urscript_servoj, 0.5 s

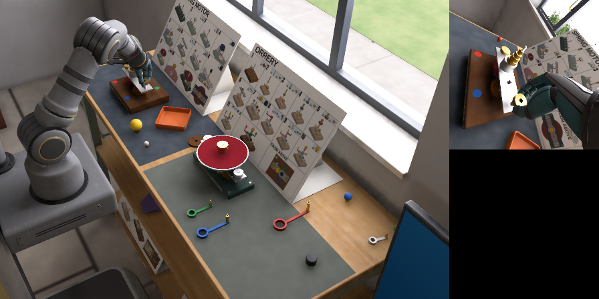R joints -4 38 41 103 -64 18 44, 453 337 101, 0 0 -100, 72 69 0, 20, tips 12 23 104, 20 55 105, 6 55 105. Torso joints 529. Base. Camera -42 -1007 1043, 38 64 -66, 86 -52 0
servoj([-0.0767, 0.6652, 0.7237, 1.7894, -1.1197, 0.3216, 0.7754])
rq_move(193)
set_thumb([0.012, 0.023, 0.104])
set_index([0.020, 0.055, 0.105])
set_middle([0.006, 0.055, 0.105])
set_torso([0.529])
set_base([0.000, 0.000, 0.0000])

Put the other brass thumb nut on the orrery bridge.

servoj([-0.1189, 0.6742, 0.6692, 1.7945, -1.1625, 0.2876, 0.8299])
rq_move(240)
set_thumb([0.016, 0.036, 0.100])
set_index([0.019, 0.046, 0.103])
set_middle([0.005, 0.050, 0.103])
